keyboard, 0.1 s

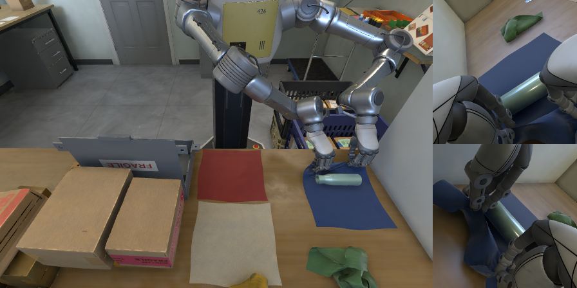R 394 668 577, 1 100 -1, 36 -2 -93, 0, tips 20 53 128, 25 63 134, 6 58 131, -11 64 132. L 504 630 563, -1 100 6, -4 -6 100, 0, tips 19 -51 131, 26 -63 135, 6 -59 133, -11 -58 131. Base. Camera 682, -1 69 72, 100 1 0

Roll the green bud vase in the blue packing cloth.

R> s1 thumb 1 2 0 middle 0 -2 0
